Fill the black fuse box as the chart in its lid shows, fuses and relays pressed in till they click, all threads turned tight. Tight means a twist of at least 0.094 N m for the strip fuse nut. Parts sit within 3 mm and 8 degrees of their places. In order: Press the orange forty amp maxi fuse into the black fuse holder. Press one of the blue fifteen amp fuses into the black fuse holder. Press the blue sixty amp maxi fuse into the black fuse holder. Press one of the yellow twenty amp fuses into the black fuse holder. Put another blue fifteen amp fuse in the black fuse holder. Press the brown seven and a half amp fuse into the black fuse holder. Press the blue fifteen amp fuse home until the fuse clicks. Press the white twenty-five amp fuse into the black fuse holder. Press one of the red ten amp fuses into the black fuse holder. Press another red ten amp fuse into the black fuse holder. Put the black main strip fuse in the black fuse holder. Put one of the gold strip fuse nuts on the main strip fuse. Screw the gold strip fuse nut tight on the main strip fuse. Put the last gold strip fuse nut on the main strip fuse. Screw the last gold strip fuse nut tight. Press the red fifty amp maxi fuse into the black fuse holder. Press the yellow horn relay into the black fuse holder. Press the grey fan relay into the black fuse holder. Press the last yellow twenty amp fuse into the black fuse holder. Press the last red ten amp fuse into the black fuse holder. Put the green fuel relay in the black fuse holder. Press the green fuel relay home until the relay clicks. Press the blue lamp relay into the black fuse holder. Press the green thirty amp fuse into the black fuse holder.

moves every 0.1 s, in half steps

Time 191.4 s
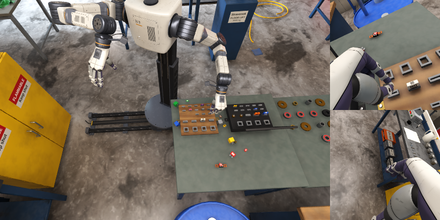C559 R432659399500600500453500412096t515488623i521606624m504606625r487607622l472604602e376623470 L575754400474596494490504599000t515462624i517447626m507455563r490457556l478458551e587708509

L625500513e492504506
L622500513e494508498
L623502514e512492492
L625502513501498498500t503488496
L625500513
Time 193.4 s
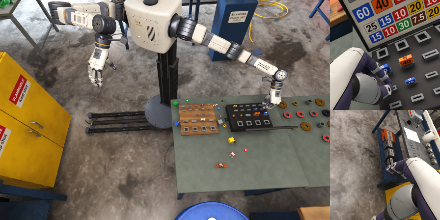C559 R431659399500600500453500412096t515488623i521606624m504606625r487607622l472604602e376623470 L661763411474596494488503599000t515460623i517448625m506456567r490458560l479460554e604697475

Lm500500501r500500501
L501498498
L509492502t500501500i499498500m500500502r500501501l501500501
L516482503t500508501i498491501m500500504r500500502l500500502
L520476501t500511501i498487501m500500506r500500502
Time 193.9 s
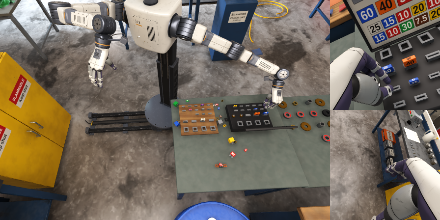C559 R431659399500600500453500412096t515488623i521606624m504606625r487607622l472604602e376623470 L663760411474596494488503599000t515464624i516443625m506456571r490459562l478460556e605696474

L518478500t500510501i498488501m500501504r500500502l500500502
L512486502i499493500m500500502r500500502
Lm500500501r500500502l500500502
L500500500r500500502
hold
Lr500501501l501501501 B500499500
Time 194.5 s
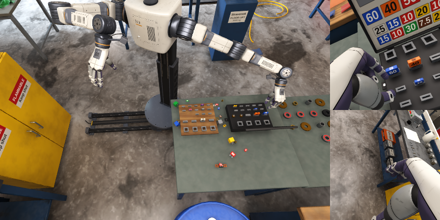C559 R431659399500600500453500412096t515488623i521606624m504606625r487607622l472604602e376623470 L665758411474596494488503599012t515472625i515434626m506456575r490459565l478460559e607693471

Lr500501501 B504492500
B512479500
B520466500
B525457500
B526454500
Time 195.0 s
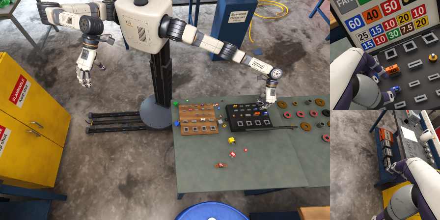C559 R414659398500600500453500412096t515488623i521606624m504606625r487607622l472604602e362623470 L648758411474596494488503599012t515472625i515434626m506456575r490460566l479461559e592693471

B524458500
B519468501
B510482501
hold
hold
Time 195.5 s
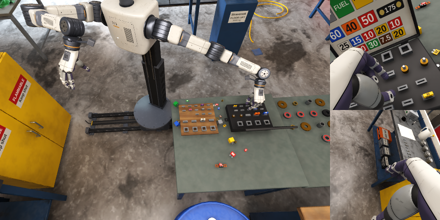C559 R400659398500600500453500412096t515488623i521606624m504606625r487607622l472604602e345623470 L634758411475597494488503599012t515472625i515434626m506456575r490460566l479461559e575693471

hold
hold
hold
hold
hold
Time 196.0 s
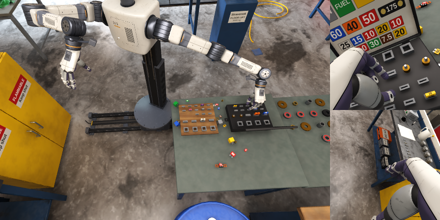C559 R400659398500600500453500412096t515488623i521606624m504606625r487607622l472604602e346623470 L634757411475597494488503599012t515472625i515434626m506456575r490460566l479461559e576693471

hold
hold
hold
L493496502495512496500t500494500i500505500
L485492506492524494500
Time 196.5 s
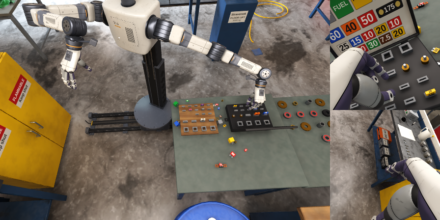C559 R401659398500600500453500412096t515488623i521606624m504606625r487607622l472604602e346623470 L634757411476597493493506600008t515470625i515437626m506456575r490460566l479461559e576693471

L478490508489540488500
L473490511486552486500t501495499i501505499m500500499
L471492510483558483500t500499500i500501500m500501500
L471494510484560482500m500501500
L469498506487562481500m500500501
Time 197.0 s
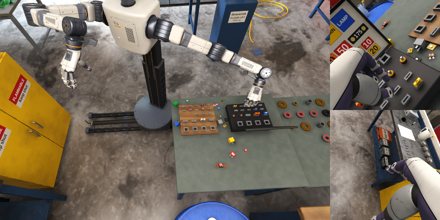C559 R401659398500600500453500412096t515488623i521606624m504606625r487607622l472604602e346623470 L627756414487599490543515589002t515466625i516440626m506457574r490460566l479461559e576693470

L469502506490562481500
L469504503490564481500
L472506503491564480500m500500499
L472506503494562479500
L469506503495560481500
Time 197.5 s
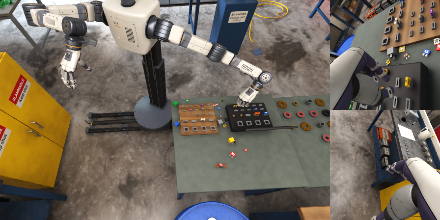C559 R401659398500600500453500412096t515488623i521606624m504606625r487607622l472604602e346623470 L620757414499599486587508550002t515466625i516440626m506457574r490460566l479461559e576692468

L469506503497562479500
L472506503498562477500
L472506503499562479500e503494518
L472508503501560477500e506492521
L472508503501560477500
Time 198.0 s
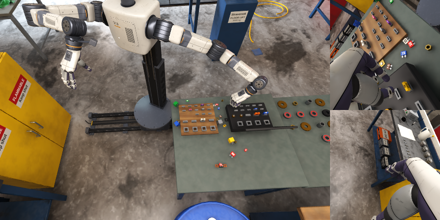C559 R401659398500600500453500412096t515488623i521606624m504606625r487607622l472604602e346623470 L613759414512598483599487494002t515466625i516440626m506457574r490460566l479461559e577692472

L472506503504560477500
L470506501506560477500
L470506501506560477500
L470508501508560475500
L472508503509558474500e503490515
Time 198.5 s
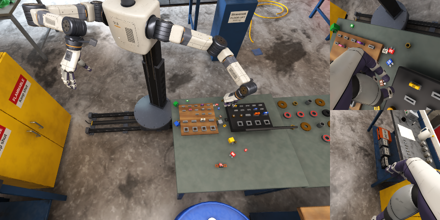C559 R401659398500600500453500412096t515488623i521606624m504606625r487607622l472604602e346623470 L605761415523595479575469442002t515466625i516440626m506457574r490460566l479461559e578689477

L472508503512558473500e499498510
L472506503513558475500
L470506501515556473500
L472508503515556473500e502496501
L472508503516556472500e500500497
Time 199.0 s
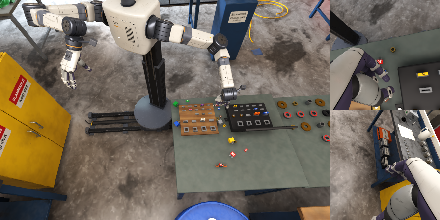C559 R401659398500600500453500412096t515488623i521606624m504606625r487607622l472604602e346623470 L598762415534591476526466410002t515466625i516440626m506457574r490460566l479461559e578687479

L470508501519556471500
L470506501519556471500
L472508503521554471500
L471508504523552470500
L471510510521550471500
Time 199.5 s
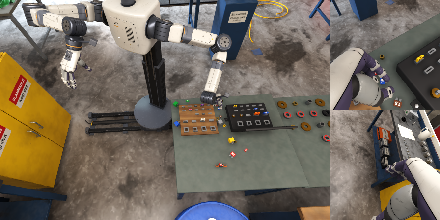C559 R401659398500600500453500412096t515488623i521606624m504606625r487607622l472604602e346623470 L590764416546585472470485406002t515466625i516440626m506457574r490460566l479461559e581681471

L469518534522544474500
L471526557518534478500
L478534555510520488500
L490534541e498506499
L496522520e500502497
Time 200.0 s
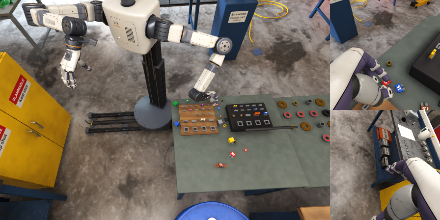C559 R401659398500600500453500412096t515488623i521606624m504606625r487607622l472604602e346623470 L585771427550581471450500413002t515466625i516440626m506457574r490460566l479461559e581679466

hold
hold
hold
L519514487502500501500
L535528477
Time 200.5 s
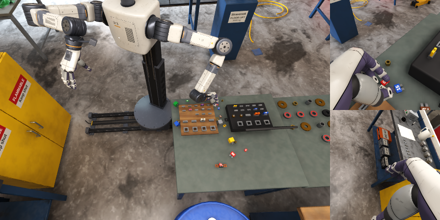C559 R401659398500600500453500412096t515488623i521606624m504606625r487607622l472604602e346623470 L588774425550582472450500413002t515466625i516440626m506457574r490460566l479461559e581679465

L529536480
L516534490
L505522497
hold
hold
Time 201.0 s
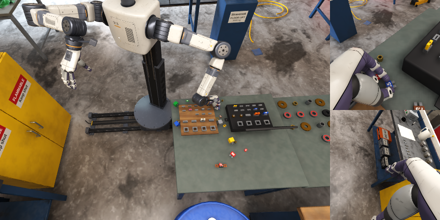C559 R401659398500600500453500412096t515488623i521606624m504606625r487607622l472604602e346623470 L591779423550582472450500413002t515466625i516440626m506457574r490460566l479461559e579683463

Lt500497499i500503499
Lt500493498i501507498m500500499r500500499l500500499
L501500498i501507498m500500497r500500497l500500497
L500492500
L500482500m500500497r500500497
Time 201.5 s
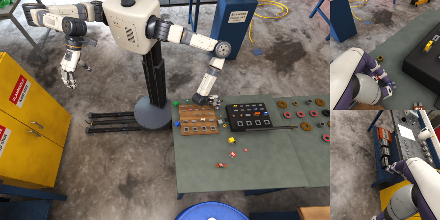C559 R401659398500600500453500412096t515488623i521606624m504606625r487607622l472604602e346623470 L591778423550582472450500413000t515462624i516444625m507456571r490460563l479461557e580683463

L500470500m500500497r500500497l501499498
L500464500m500500497l501499498
L500474500m500500497r500499497l500499498
Lm500500497l500500498
Ll500499498
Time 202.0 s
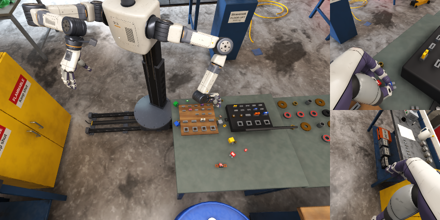C559 R401659398500600500453500412096t515488623i521606624m504606625r487607622l472604602e346623470 L591773423550582472450500413000t515462624i516445625m507456567r490459559l479459553e581677463

Lm500499498r499499499
L500496500500498500500
L498476499499498502500e504492517
L493458496493494505500e507494542
L478460492480480515500e501518574
L465472486467468524500t501495498i501505498r500499499e489544585
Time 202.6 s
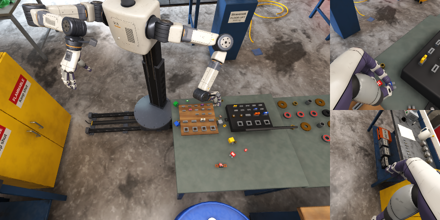C559 R401659398500600500453500412096t515488623i521606624m504606625r487607622l472604602e346623470 L588766422547583470457492410000t515462624i516445625m507455565r490458559l478459553e582678472

L457484480460462529500t501493498i501506498m500500498r500499498l500500499e483550574
L454492477459458531500t501492497i501507497
L454496477461458535500t501490497i501509497l500500499
L453498479462460536500t501492497i501507497m500500499r500499499
L453498479464460537500t501491497i501509497
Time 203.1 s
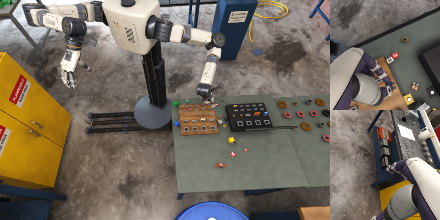C559 R401659398500600500453500412096t515488623i521606624m504606625r487607622l472604602e346623470 L576763416537581455500452412000t515462623i516445625m507455564r490457557l478458552e576690488

L453498479464460540500t501495498i501505498l500500499
L454496480465460542500t501496499i500503499
L454496480467462543500i501504499l501500500e450556547
L454498477469462544500i501503499m500500501r500501501l501500501
L454498477470462545500i501504499
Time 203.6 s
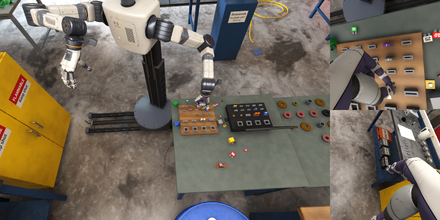C559 R401659398500600500453500412096t515488623i521606624m504606625r487607622l472604602e346623470 L563762410526577442550438440000t515462624i517445625m507455563r490457556l478458551e564704500

L453498479470464548500
L453498479470464548500
L453498479472466549500
L453498479473466551500i500503499m500501501l500500501
L457502480476466553500e437538520
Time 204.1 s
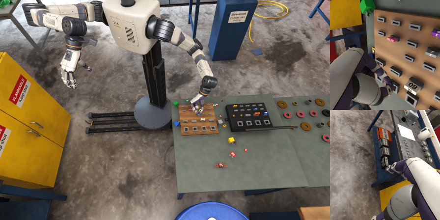C559 R401659398500600500453500412096t515488623i521606624m504606625r487607622l472604602e346623470 L550761403515569429589459478000t515462624i517445625m507455564r490458557l478459552e547717508

L463508482478468552500e445528519
L473524488478470555500e442530514
L485538496481472551500
L496544499486480538500
L500542500490488525500
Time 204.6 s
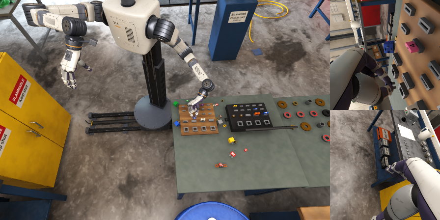C559 R401659398500600500453500412096t515488623i521606624m504606625r487607622l472604602e346623470 L544768400505559420600501508000t515462624i516445625m507456565r490458557l478459553e532726510

L500526500
hold
L500502500500500500500
Lr500500501
hold
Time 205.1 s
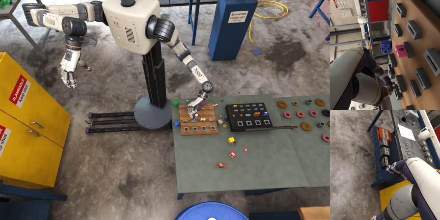C559 R401659398500600500453500412096t515488623i521606624m504606625r487607622l472604602e346623470 L544771400504557418599507510000t515462624i516445625m507456565r490458558l478459553e529727509

hold
L502508501502500501500
L502514501502500504500
L500512500
hold
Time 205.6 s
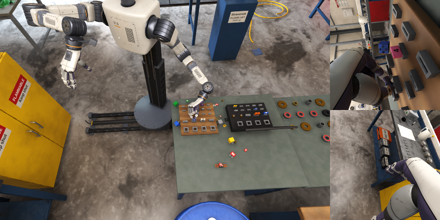C559 R401659398500600500453500412096t515488623i521606624m504606625r487607622l472604602e346623470 L544773400503558419599508510000t515462624i516445625m507456565r490458558l478459553e529728508

hold
hold
hold
L502504501
L502506501t501497499
L500506500t501499499i500501499m500500502r500501502l501501501
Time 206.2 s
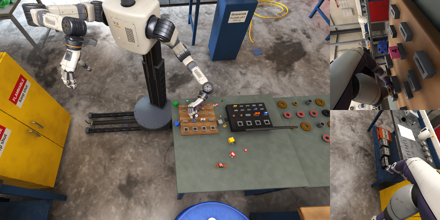C559 R401659398500600500453500412096t515488623i521606624m504606625r487607622l472604602e346623470 L544774400503558419599508510000t515462624i516445625m507456565r490458558l478459553e529728508

Lt500503500i499497500r500500503l501503503
Lt500505501i499495501m499500507r500501506l500501503
Lt500505501i499495501r500500504l501502503
Ll501501503
L500498500t500503501m500500502r500500502
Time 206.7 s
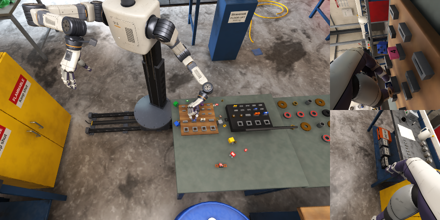C559 R401659398500600500453500412096t515488623i521606624m504606625r487607622l472604602e346623470 L544774400503558419599508510003t515466624i515440626m506456572r490459564l479462557e529728508

L500486500m500500502
L500472500l500500501
L500464500r500501501l500499501
L500462500t500499500
L500476500
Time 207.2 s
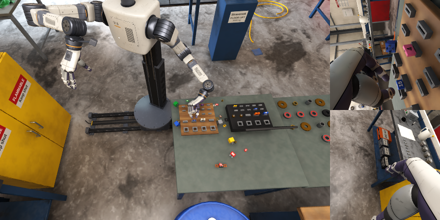C559 R401659398500600500453500412096t515488623i521606624m504606625r487607622l472604602e346623470 L544767400503558419599508510005t515468625i515439626m506456574r490460566l479461559e531726510

hold
hold
hold
L501498498506496508500t500502500i500498500
L501496498512488517500
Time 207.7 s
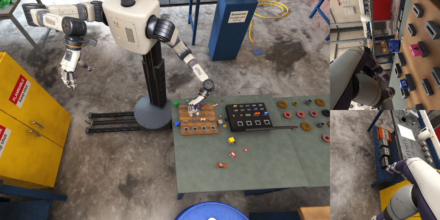C559 R401659398500600500453500412096t515488623i521606624m504606625r487607622l472604602e346623470 L544766400503561421598512512006t515468625i516438625m506456574r490460566l479461559e531726510

L501494496519478527500
L502494494524470533500
L504492493529464537500
L504492493530462536500
L502492491532460534500
